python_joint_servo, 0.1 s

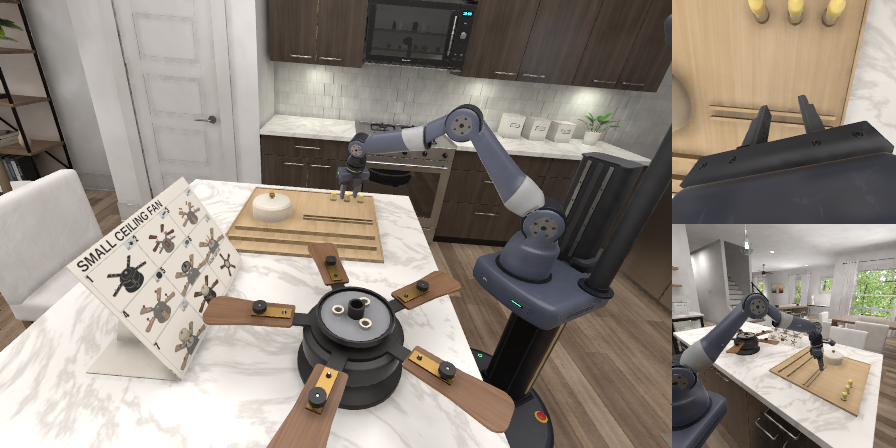R joints 51 55 52 -14 63 50, 421 -530 102, -5 -29 -95, -99 11 2, 42. Torso joints 560. Base. Camera 1001 517 614, -40 -78 -47, -90 42 7
arm.servo_j([0.896, 0.957, 0.900, -0.251, 1.091, 0.877])
arm.gripper.move(0.042)
torso.move(0.560)
base.move(0.000, 0.000, 0.000)

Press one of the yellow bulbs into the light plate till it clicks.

arm.servo_j([0.982, 1.062, 0.741, -0.247, 1.111, 0.823])
